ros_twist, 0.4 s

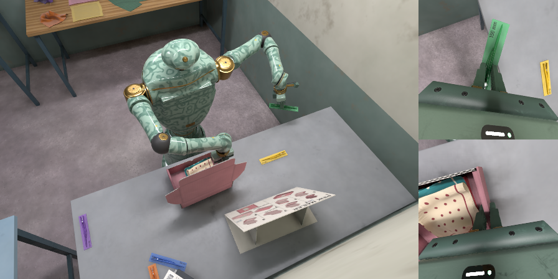R 465 47 853, 0 0 -100, 2 100 0, 9. L 320 522 941, 17 25 -95, 83 -56 0, 13. Base. Camera 992 -298 2039, -49 25 -84, 44 90 1

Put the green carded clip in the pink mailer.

right_twist: {linear: {x: 0.026, y: 0.025, z: -0.001}, angular: {x: -0.01, y: 0.01, z: -0.10}}
right_gripper: {position: 0.006}
left_twist: {linear: {x: 0.000, y: 0.000, z: 0.000}, angular: {x: 0.00, y: 0.00, z: 0.00}}
left_gripper: {position: 0.011}
cmd_vel: {linear: {x: 0.000, y: 0.000}, angular: {z: 0.000}}
